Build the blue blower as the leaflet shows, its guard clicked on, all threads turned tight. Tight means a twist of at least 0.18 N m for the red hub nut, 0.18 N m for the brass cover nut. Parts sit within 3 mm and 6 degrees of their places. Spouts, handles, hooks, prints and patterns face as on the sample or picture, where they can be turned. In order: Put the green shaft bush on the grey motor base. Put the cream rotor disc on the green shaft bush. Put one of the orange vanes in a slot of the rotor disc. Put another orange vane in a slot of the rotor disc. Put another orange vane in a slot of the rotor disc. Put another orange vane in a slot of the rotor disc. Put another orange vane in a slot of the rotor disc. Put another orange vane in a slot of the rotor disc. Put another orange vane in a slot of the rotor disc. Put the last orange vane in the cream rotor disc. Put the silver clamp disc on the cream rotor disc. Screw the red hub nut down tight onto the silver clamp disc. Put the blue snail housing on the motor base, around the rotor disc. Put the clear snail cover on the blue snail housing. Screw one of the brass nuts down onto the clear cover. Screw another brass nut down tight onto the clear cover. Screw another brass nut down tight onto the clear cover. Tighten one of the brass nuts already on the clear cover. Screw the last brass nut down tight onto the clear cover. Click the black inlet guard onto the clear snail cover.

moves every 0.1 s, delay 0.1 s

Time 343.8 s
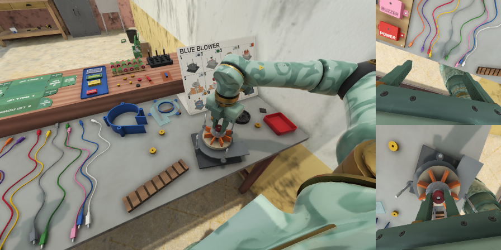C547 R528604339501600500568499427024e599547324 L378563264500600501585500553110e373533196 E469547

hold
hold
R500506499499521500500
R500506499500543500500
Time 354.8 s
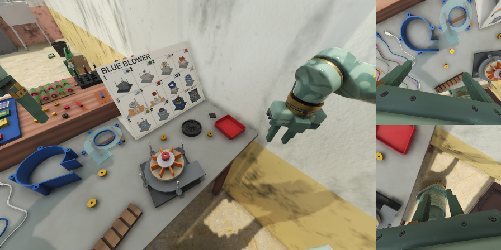C547 R574593314500600500598499478034e631541270 L406563315500600501600500509110e371533257 E496546

E578498
hold
hold
hold
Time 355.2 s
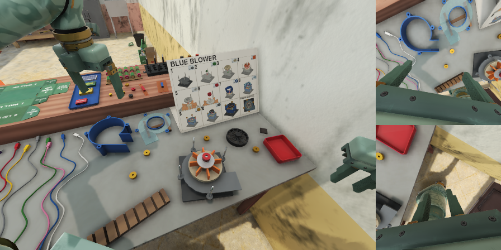C546 R597594287500600499585499448034e637541226 L439563341500600501597500477110e387533298 E514546

hold
hold
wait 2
L496510499500509500460
L491523498500519500460
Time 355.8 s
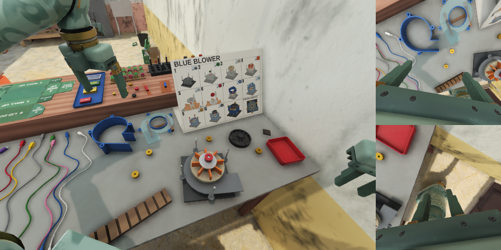C546 R598594285500600499585499447034e637542225 L440564342500600501596500474110e387533299 E515546

L486538497500529500460
L482549496500537500460
L481553495501540500461
L481555495501541500500
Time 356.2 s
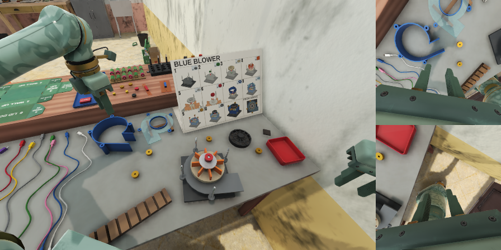C546 R598594285500600499585499447034e637541225 L434582341500600501574500433022e383543294 E515546

L481555496500540500500
L482553496500538500500
L485546497501534500500
L488536497501527500500
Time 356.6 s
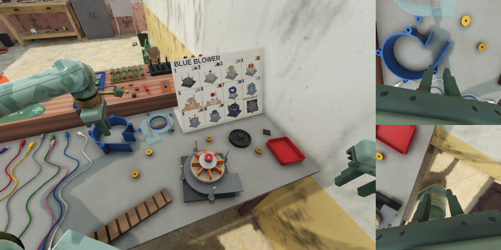C546 R598594285500600499585500447034e637541225 L425606339500600501525501403022e377552286 E515546

L492524498500518500500
L495513499500511500500
L498505499
L499501499
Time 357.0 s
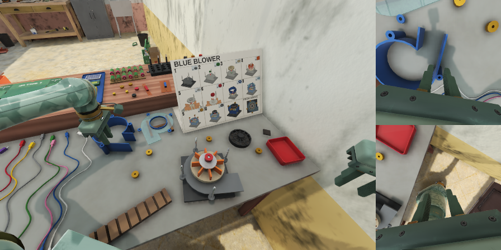C546 R598594285500600499585499447034e637541225 L422615339500600501500501400022e376554283 E515546

hold
hold
L501508500
L501516500
L500521499
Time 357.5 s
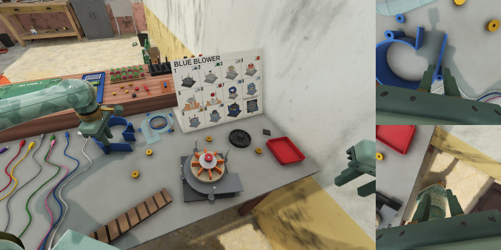C546 R598594285500600499585499447034e637541225 L422617339500600501500501400022e376555283 E515546

L500522499
L500517499
L500510500
L500504500
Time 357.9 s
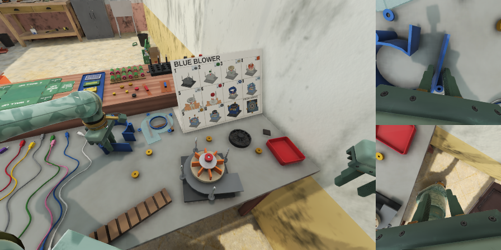C546 R598594285500600499585499447034e637541225 L422626339500600501500501400022e377558284 E515546

hold
hold
L500500500500500501478
hold
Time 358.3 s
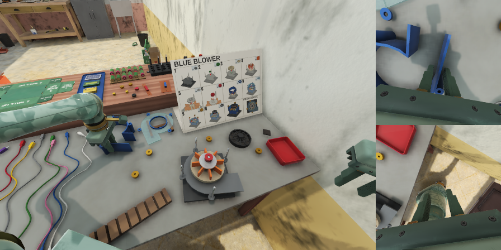C546 R598594285500600499585499447034e637541225 L422627339500600501500501400022e377558284 E515546

L500499500500500500500
hold
hold
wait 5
L501488499
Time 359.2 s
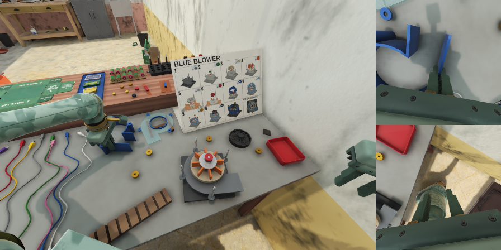C546 R598594285500600499585499447034e637541225 L422627339500600501500501400003e377558284 E515546

L506477497
L520469490
L534467483500499500500
L545468478500498500500
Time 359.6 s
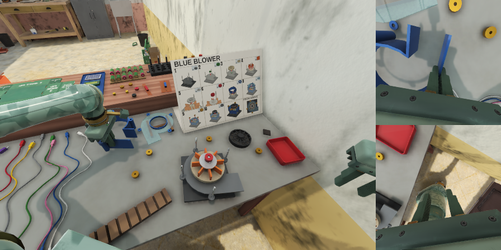C546 R598594285500600499585499447034e637541225 L428617336500600501500501400003e377556285 E515546

L551470476
L553473475500499500500
L554475475500498500500
L555476474
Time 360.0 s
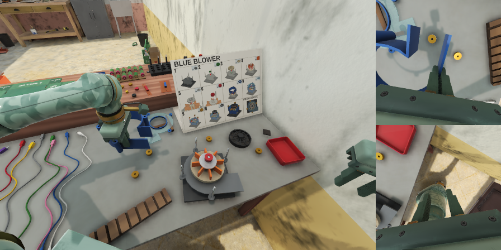C546 R598594285500600499585499447034e637541225 L450604326500600502503502400003e384557294 E515546

L555478474499499499500
L555480473499499499500
L556480473500498500500
L557481473
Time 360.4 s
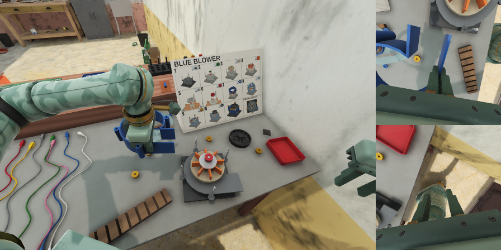C546 R598594285500600499585499447034e637541225 L475595315500600501506501400003e401554309 E515546

L557483473500499499500
L556485473499498499500e562484518
L557486473e565486512
L558490473500499499500e565487506
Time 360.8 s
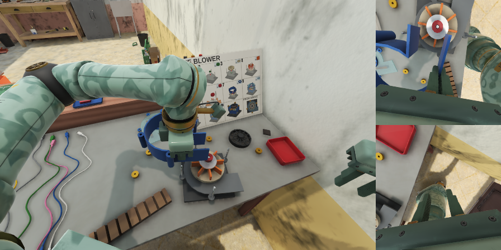C546 R598594285500600499585499447034e637541225 L500588304500600501509501400003e427545321 E515546

L557494473500498499500e562490500
L548501476e554498495
L537508481500499499500
L522512489
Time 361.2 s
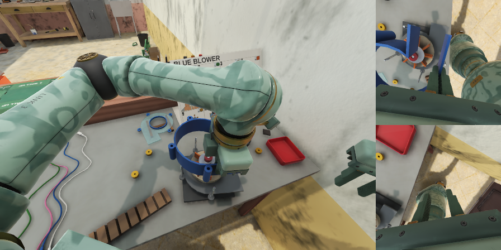C546 R598594285500600499585499447034e637541225 L522587293500600500510500401003e454541322 E515546

L509511496
L502507499
hold
hold
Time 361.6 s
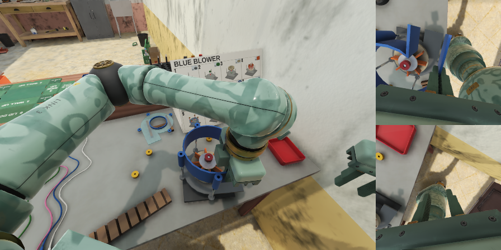C546 R598594285500600499585499447034e637541225 L526591292501600500511500401003e460544320 E515546

hold
L499503500
L499506500
L499505500
L500503500
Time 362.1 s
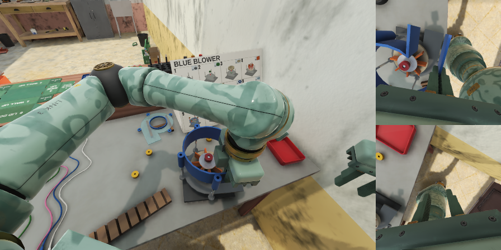C546 R598594285500600499585499447034e637541225 L526593292501600500511500401003e460545320 E515546

L500503500
L500503500
L499504500
L499504499
